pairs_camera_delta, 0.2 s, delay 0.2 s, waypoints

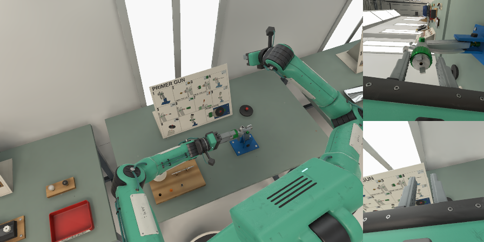R 287 -274 1052, -24 -27 93, 95 -26 17, 26. L 231 67 1159, 93 -30 20, -4 44 90, 48. Base. Camera 1180, -1 -55 -84

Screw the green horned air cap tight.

R: position x=+0 y=+0 z=+0 rotation rx=-0.6 ry=-0.3 rz=+0.3 | L: position x=-1 y=+0 z=+0 rotation rx=-16.1 ry=+5.2 rz=-3.2 grip=-1 | base forward=+0 left=+0 turn_left=+0.0
